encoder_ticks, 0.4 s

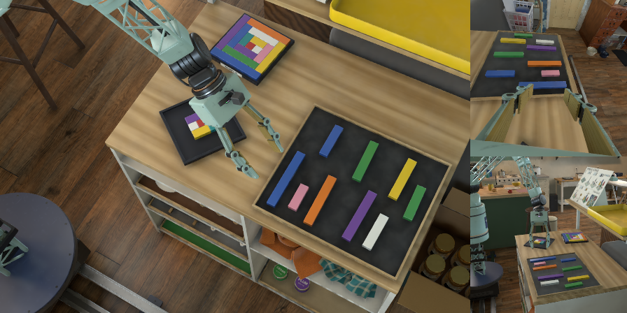R joints 46 53 103 86 -33 -39, 522 -780 870, -13 -64 -75, -98 19 1, 86. Torso joints 151. Base. Camera -67 -1173 2293, 35 29 -89, 51 -86 -8
2575,2649,3221,3032,1675,1599,86,151,0,0,2048

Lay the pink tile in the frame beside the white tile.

2660,2681,3171,2847,1761,1612,86,151,0,0,2048
